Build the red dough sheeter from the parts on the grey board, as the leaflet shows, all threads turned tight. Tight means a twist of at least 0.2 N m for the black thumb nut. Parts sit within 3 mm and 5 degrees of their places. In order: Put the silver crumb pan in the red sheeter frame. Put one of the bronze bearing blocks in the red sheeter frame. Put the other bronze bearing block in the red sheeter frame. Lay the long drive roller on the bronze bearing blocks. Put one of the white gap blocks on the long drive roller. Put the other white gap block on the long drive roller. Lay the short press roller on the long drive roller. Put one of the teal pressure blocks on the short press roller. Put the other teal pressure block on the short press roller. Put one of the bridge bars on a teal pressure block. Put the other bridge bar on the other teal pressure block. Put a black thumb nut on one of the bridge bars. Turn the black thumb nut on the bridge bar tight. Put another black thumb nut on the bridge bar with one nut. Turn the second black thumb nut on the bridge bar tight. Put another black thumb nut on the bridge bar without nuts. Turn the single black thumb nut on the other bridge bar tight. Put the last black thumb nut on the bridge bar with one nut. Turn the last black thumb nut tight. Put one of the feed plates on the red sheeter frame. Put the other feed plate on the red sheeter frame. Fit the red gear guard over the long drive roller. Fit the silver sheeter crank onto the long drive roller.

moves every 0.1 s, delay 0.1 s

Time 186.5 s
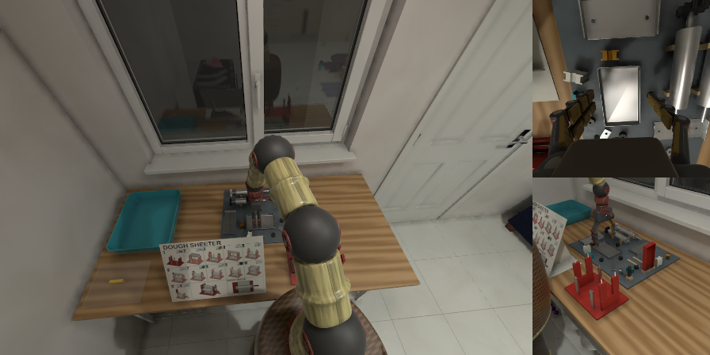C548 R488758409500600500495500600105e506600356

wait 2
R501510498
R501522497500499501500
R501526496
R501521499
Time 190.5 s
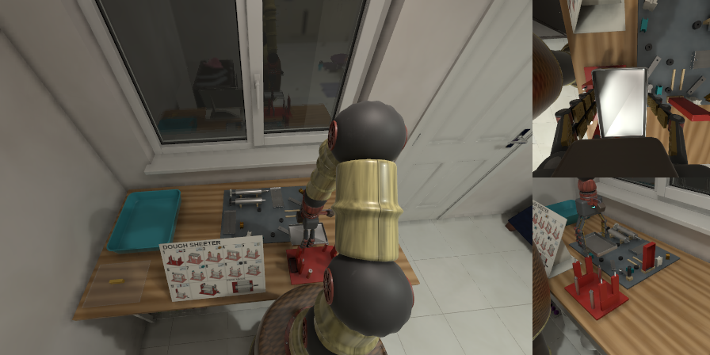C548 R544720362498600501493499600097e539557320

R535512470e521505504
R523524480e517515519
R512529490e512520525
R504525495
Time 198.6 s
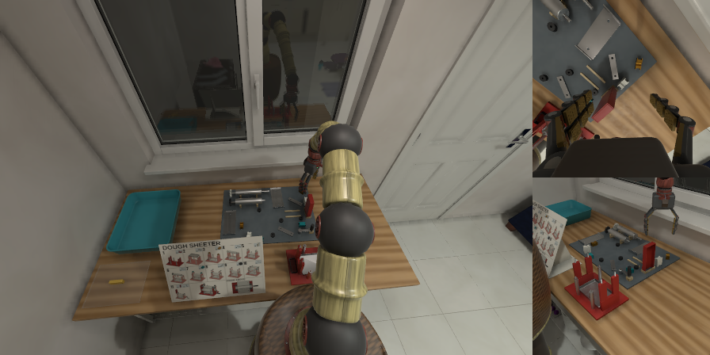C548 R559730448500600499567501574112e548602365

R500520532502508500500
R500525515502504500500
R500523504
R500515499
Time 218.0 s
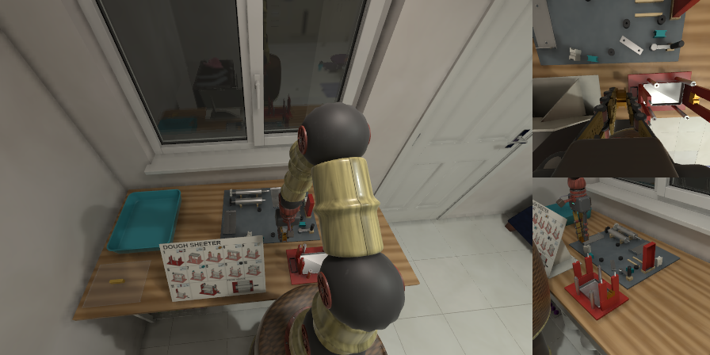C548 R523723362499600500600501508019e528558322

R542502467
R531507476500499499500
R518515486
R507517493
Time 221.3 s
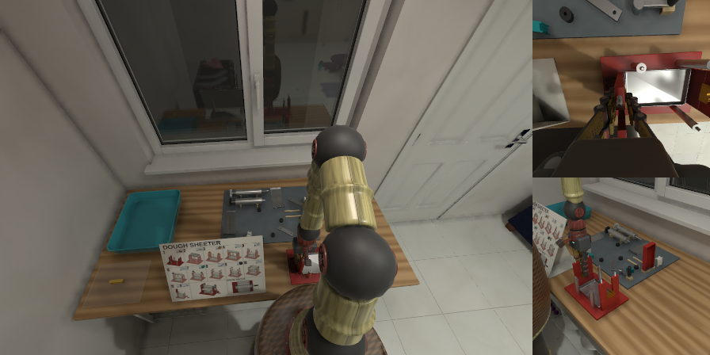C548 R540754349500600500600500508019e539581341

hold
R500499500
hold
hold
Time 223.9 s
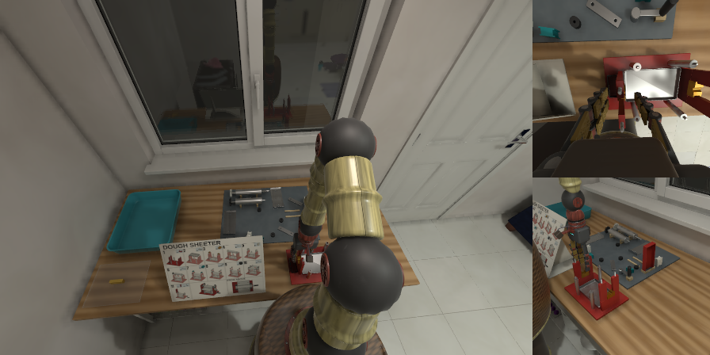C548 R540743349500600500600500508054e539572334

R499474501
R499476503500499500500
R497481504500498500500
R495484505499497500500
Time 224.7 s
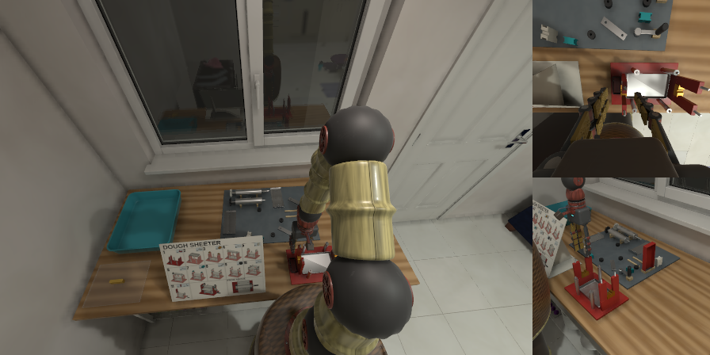C548 R537727354500600500599500514054e536559321

R492483512500495500500
R482481529500488500500
R472479544500482500500
R467482551500480500500
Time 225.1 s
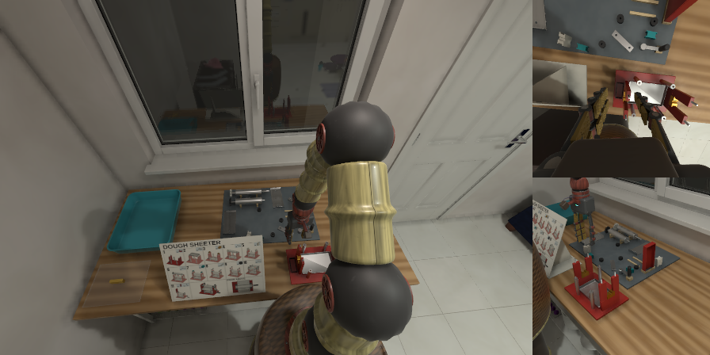C548 R531720364500600500596500527054e534556319

R467485553500479500500
R468487552500478501500
R468486552501478501500
R468486551501479501500
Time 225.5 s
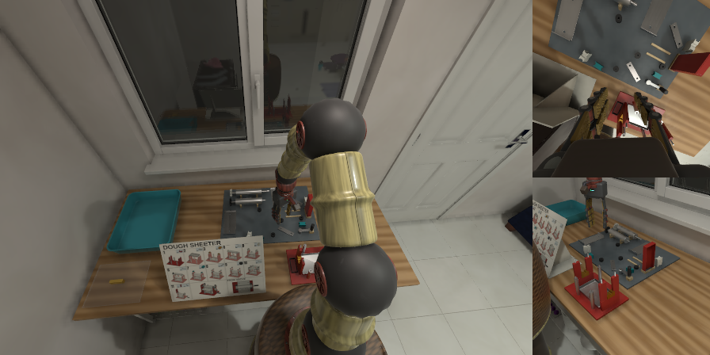C548 R518714386500600499583500556054e527559325

R468485551501479501500
R468486552501479501500
R467486553501479500500
R467487552501479500500
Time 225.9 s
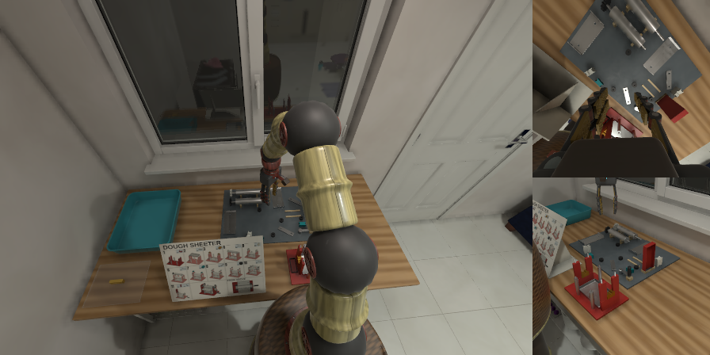C548 R504708409500600499561501579054e521565335

R468486552501479501500
R468486551501479501500
R468486551501478501500
R468487552502478501500
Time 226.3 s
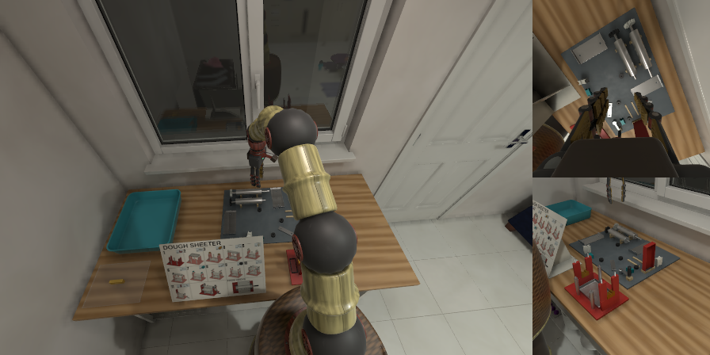C548 R490703432500600499533501594054e514575346

R469488551502479501500
R471491546501481500500
R476499538501484500500
R484517525502490501500
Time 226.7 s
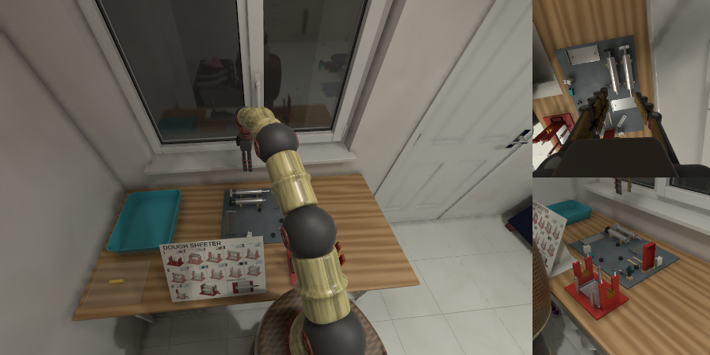C548 R478699453500600499503501600054e507591357

R492531513502494501500
R498534504
R501528500
R501517498
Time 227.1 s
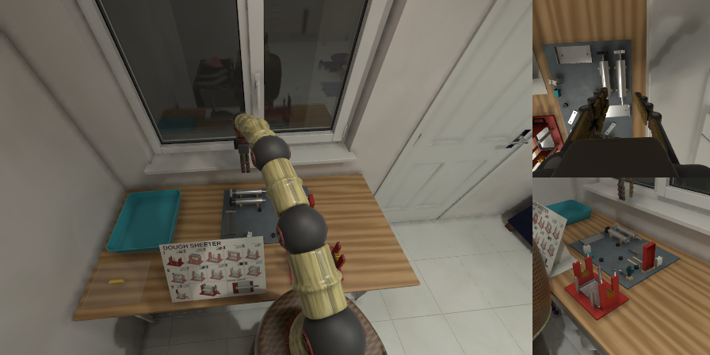C548 R474711459500600499495501600054e504606363

R501508498
hold
R501500498
hold
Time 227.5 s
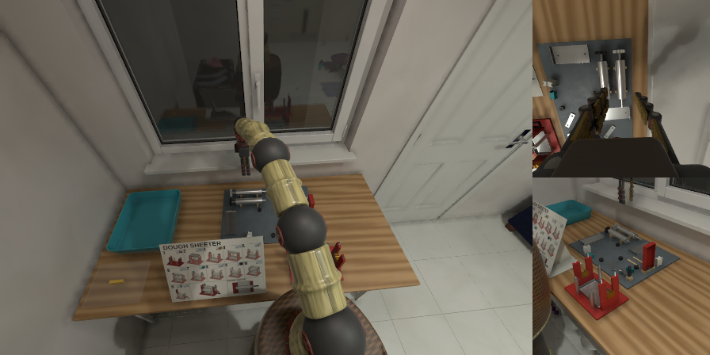C548 R474715459500600500495500600054e504608364

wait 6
R501497498
R501497497
Re497503508
hold
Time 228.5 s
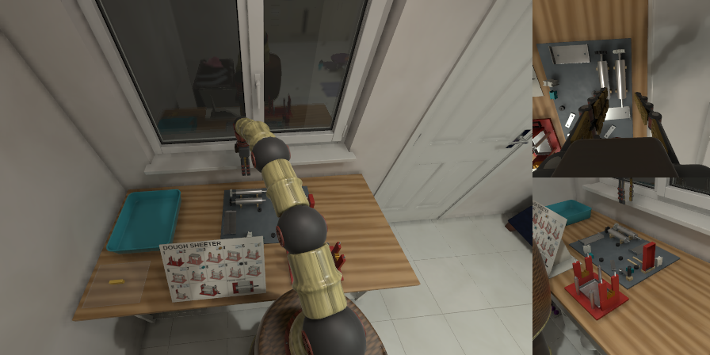C548 R474715459500600500495500600054e504607364

hold
R501509499
R501520498
R501529498
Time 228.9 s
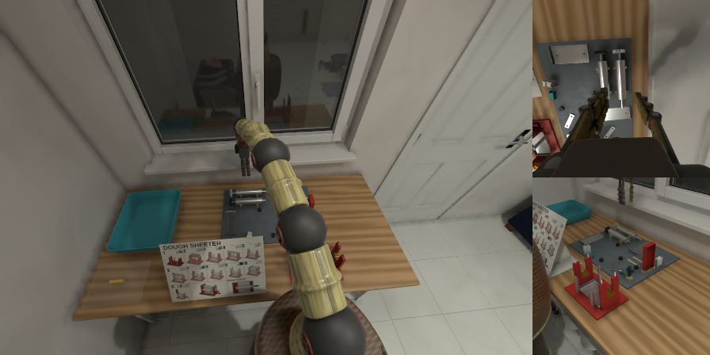C548 R474718459500600500495500600054e504608365

R500528499
R501530498
R501529498
R501530498
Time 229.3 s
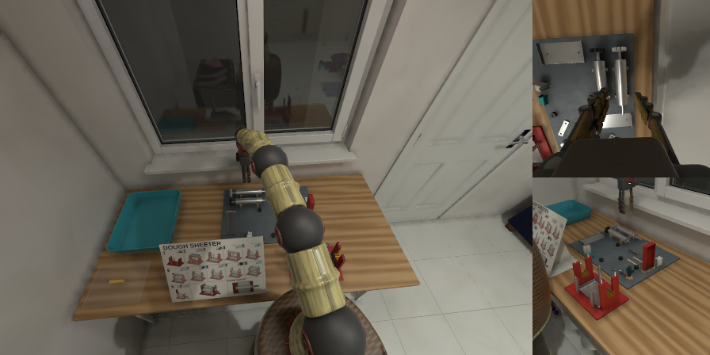C548 R475732459500600500495500600054e504616366

R501529498
R501530498
R500530498
R500530498
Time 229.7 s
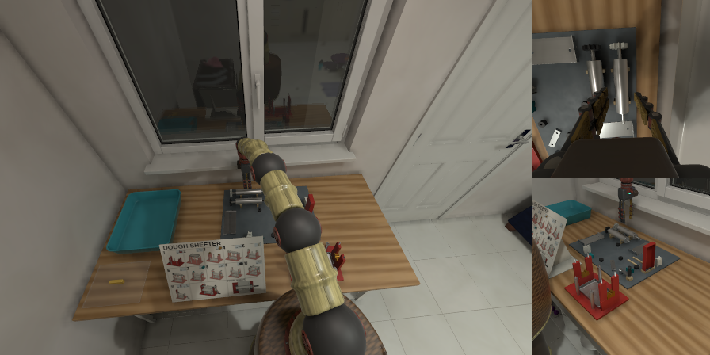C548 R475745459500600500495500600054e503626368

R500529498500499501500
R501525498
R501522498
R501518498
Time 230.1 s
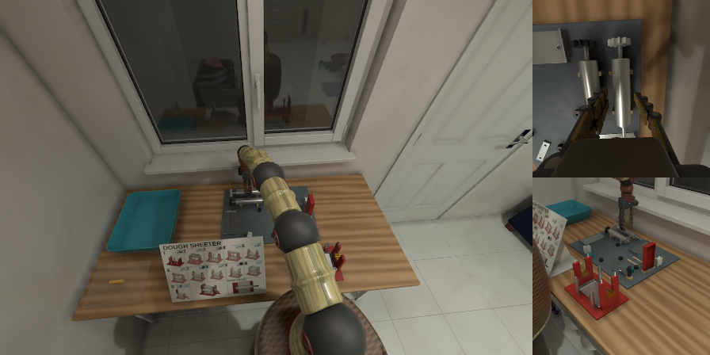C548 R475758458499600499494501600054e503637370

R501516498
R501511498
R501507498
R500501498
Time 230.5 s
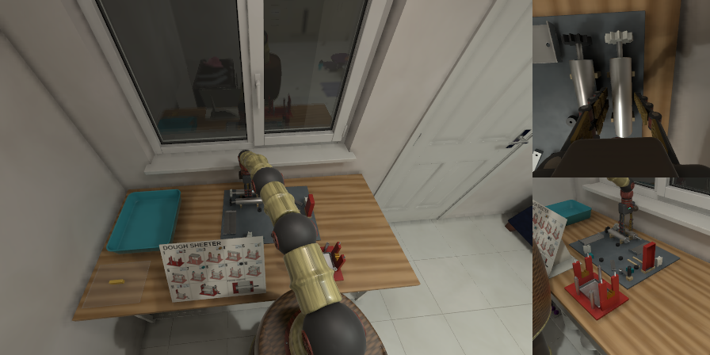C548 R475765458499600499494501600054e503644370

hold
hold
hold
hold
R501498499501500500460
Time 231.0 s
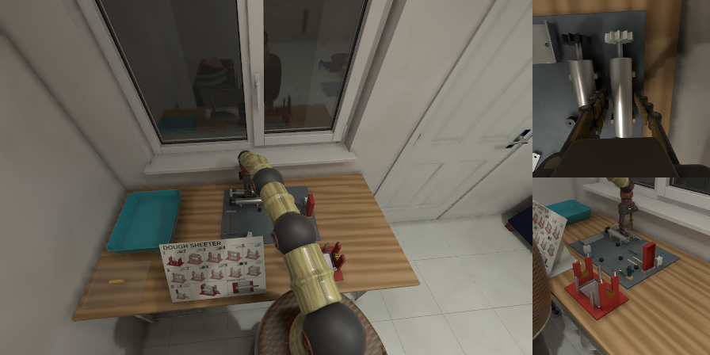C548 R475765458499600500494500600054e503644370

R501498498501500500460
R501498498500500500460
hold
hold
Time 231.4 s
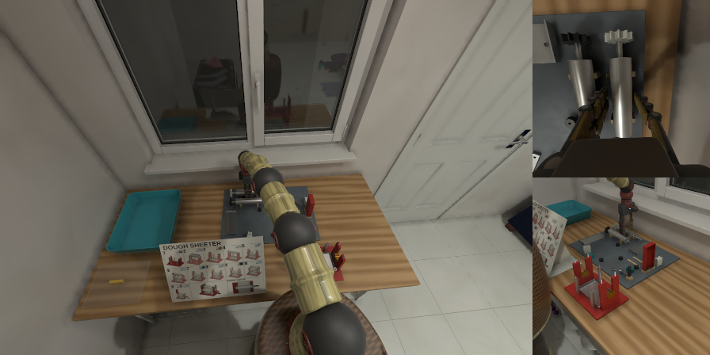C548 R475765458499600500494500600052e503644370

R500498498500500500460
R500498498500500500460
R500498498500500500490
R500498498500500500490
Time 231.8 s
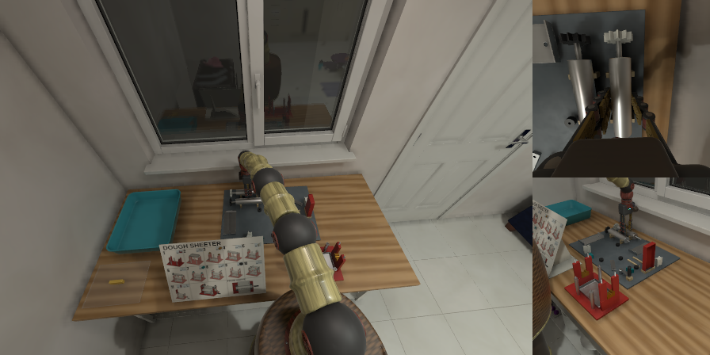C548 R475765459499600500494500600039e503644370

R500498498500500500490
R501491497
R501478497
R506464492
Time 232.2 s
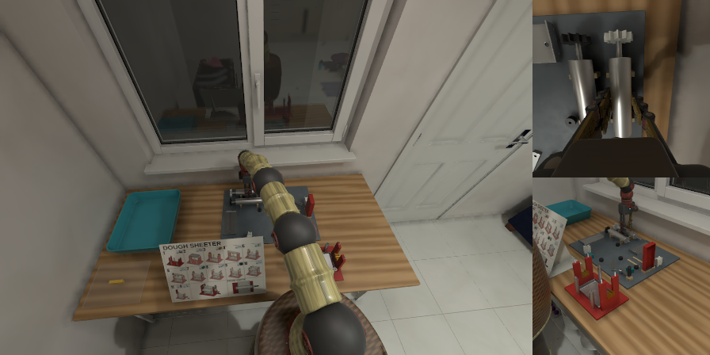C548 R475764458499600500494500600039e503644369

R513455483
R523457472
R530466463
R535473458
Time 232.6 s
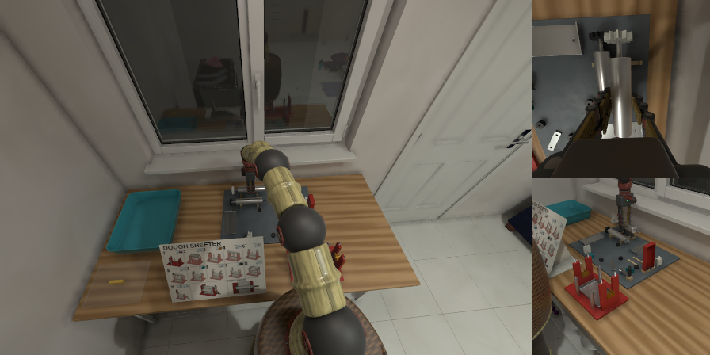C548 R482748449499600501494499600039e506621367

R537475455
R538474454
R539474453
R539474453499499499500
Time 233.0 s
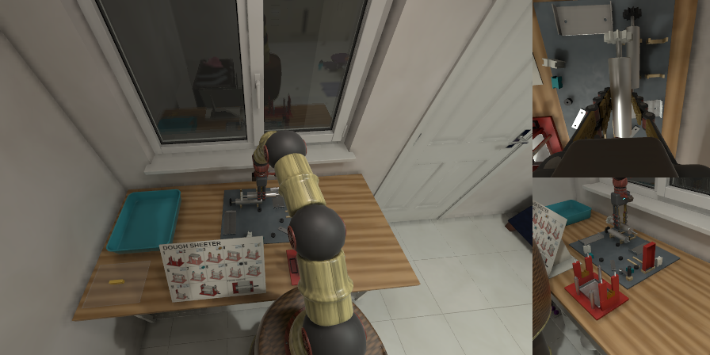C548 R497739430499600501494499600039e513597358

R539476452
R539478452
R540481451
R540482451
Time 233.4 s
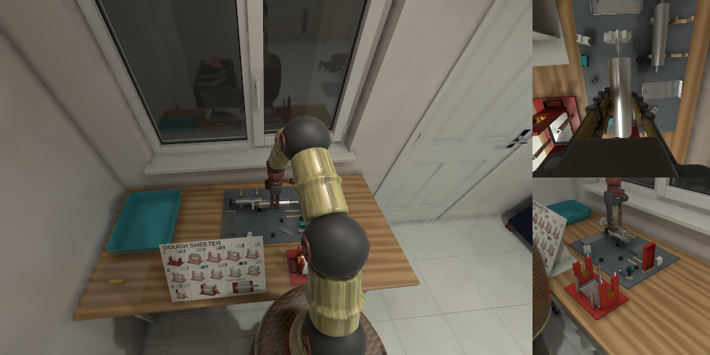C548 R513730410499600501493499600039e522580347

R540485450
R541487451
R541490450499499499500
R541491450
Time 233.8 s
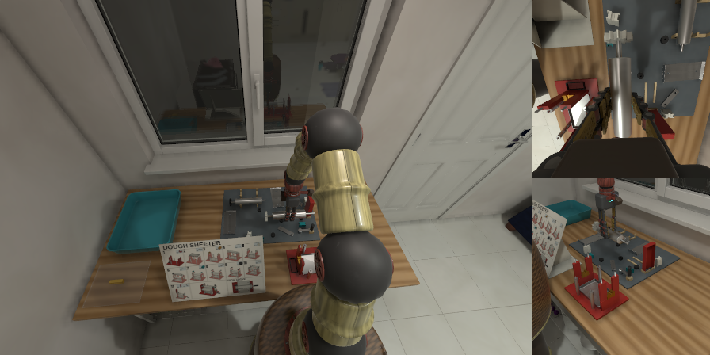C548 R530725390499600501493499600039e532568335

R541493449
R541494449
R541495449
R540496451
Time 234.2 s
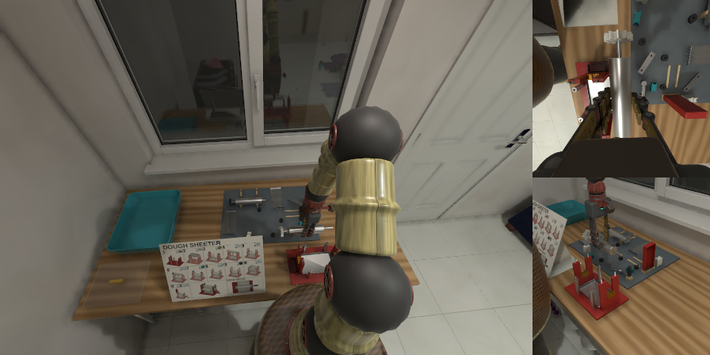C548 R549723366499600501492499600039e543559320

R536498456
R528502465499499499500
R516511478
R507516490
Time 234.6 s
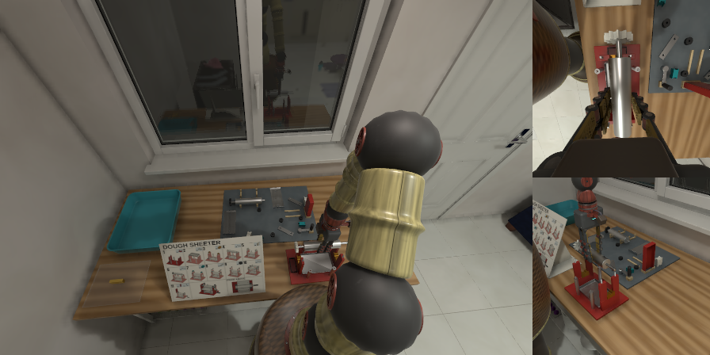C548 R560724352499600501492499600039e549558315

R502513498
R501506499
hold
hold
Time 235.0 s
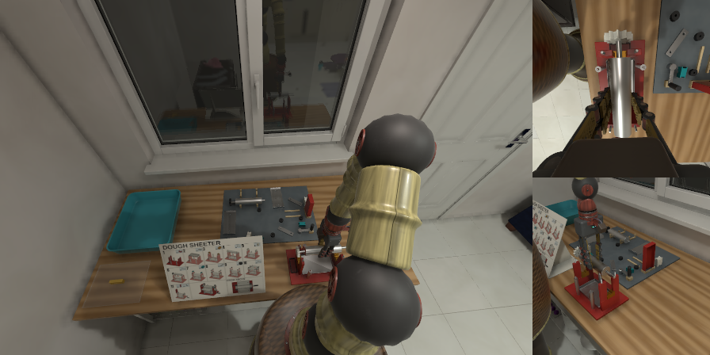C548 R561729350500600500491500600039e551561318

R500497498
hold
hold
hold
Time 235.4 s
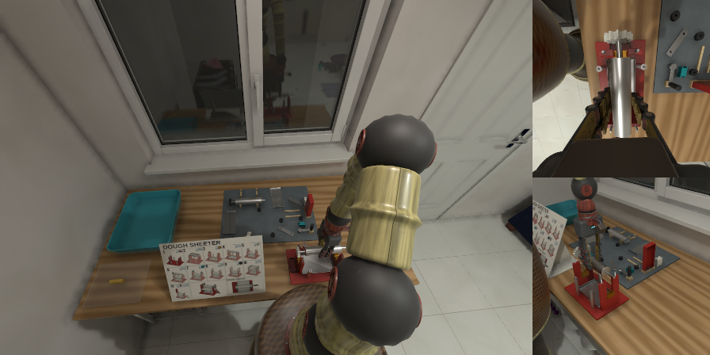C548 R561729350500600500491500600039e551561319

R499497500
R498497500
hold
Re504498513
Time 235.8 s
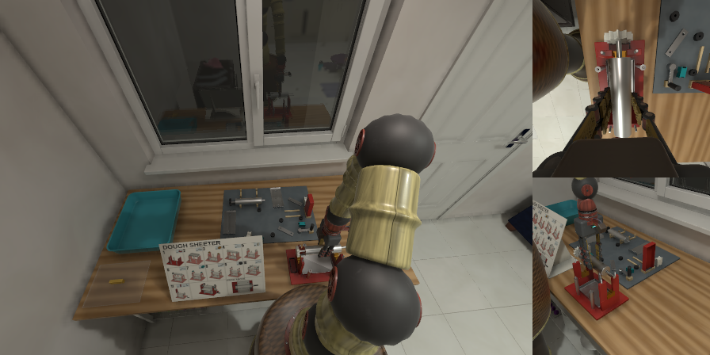C548 R561729351500600500491500600039e551562319

R500498499
hold
hold
hold
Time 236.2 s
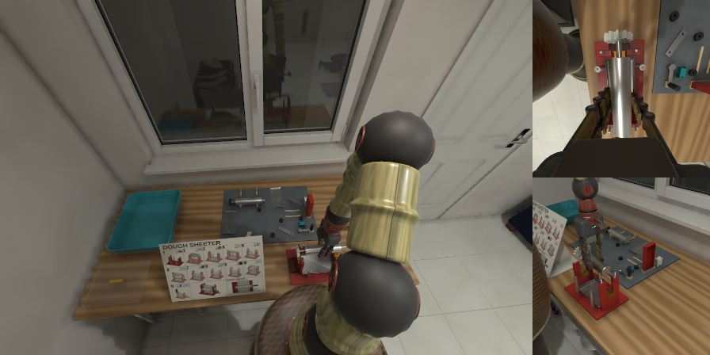C548 R561730351500600500491500600039e552561320

hold
hold
R500507498500500501500
R500518498500500502500e509517520
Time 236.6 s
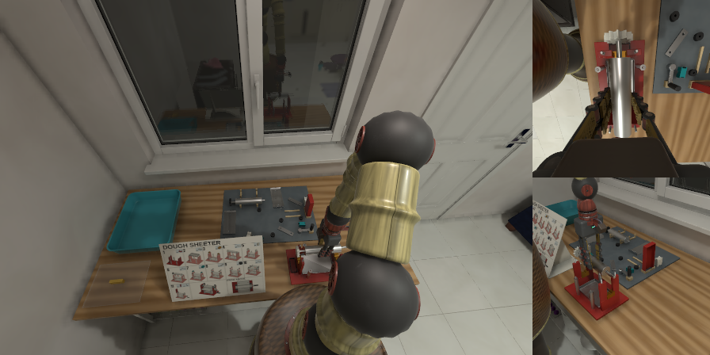C548 R561730351500600500491500600039e552561321

R499524498500500503500e511521522
R499523499500500503500
R499523497500500503500
R499520496501500503500
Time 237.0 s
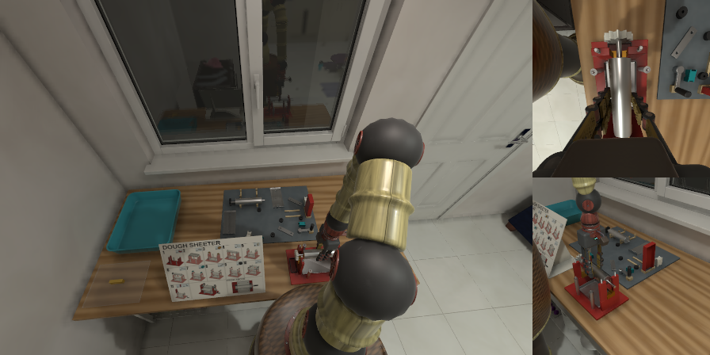C548 R561741350495600499491501600039e556569328

R499515497
R500508499
R501503499
R502501499500500499500
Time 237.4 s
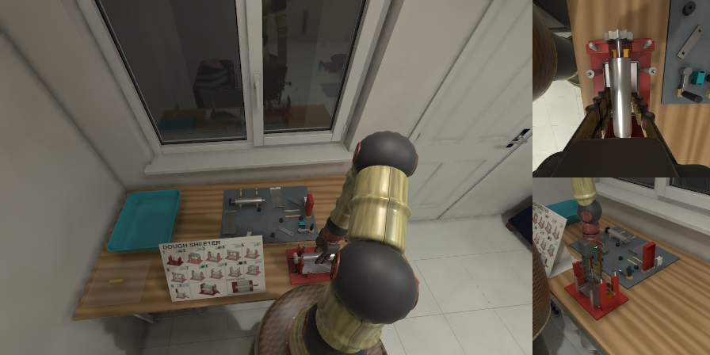C548 R561748350493600500491500600039e558577329

R501502498500500498500
R500503499500500497500
R499504499501500497500
R498504499501500497500
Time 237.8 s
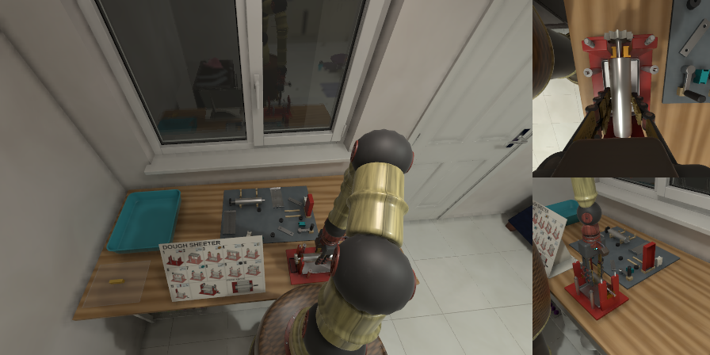C548 R561750351496600500491500600039e558578332

R498504498
R499503498500500499500
R500503498
R500502498
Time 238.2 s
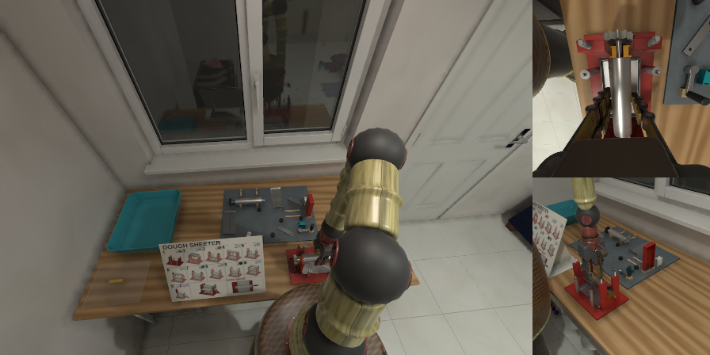C548 R561752350499600500491500600039e557580336

hold
hold
R499501498500500500515
hold
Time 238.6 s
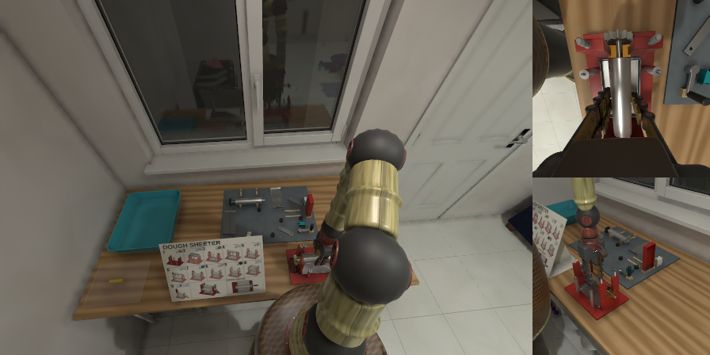C548 R561753351499600500491500600039e557581336

hold
hold
R499500498
hold
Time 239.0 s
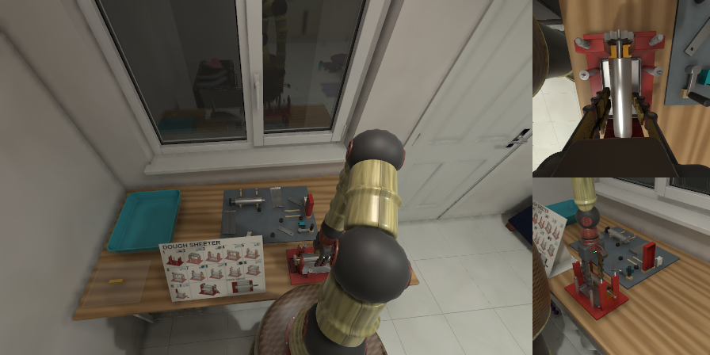C548 R561754350499600500491500600048e557581337

hold
hold
R500497499
R500485499
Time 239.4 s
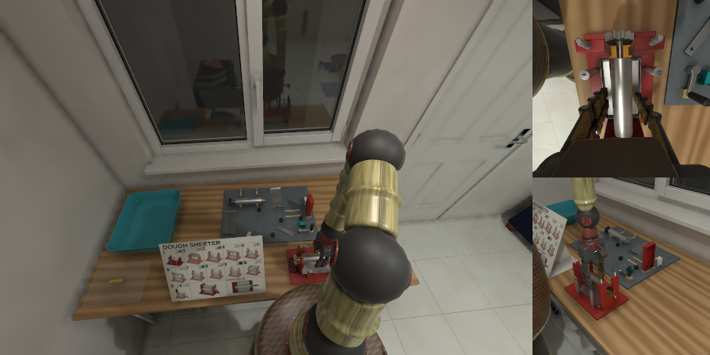C548 R561753350499600500491500600054e557581337

R499470499
R494454501500498500500
R486446504500494500500
R472450510500488500500
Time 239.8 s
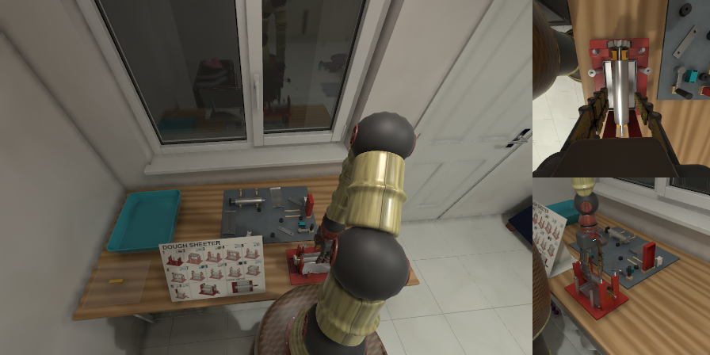C548 R559739351499600500489500599054e555570334

R457460516500482500500
R446474521500477500500
R441484524499475500500
R439491525499474501500
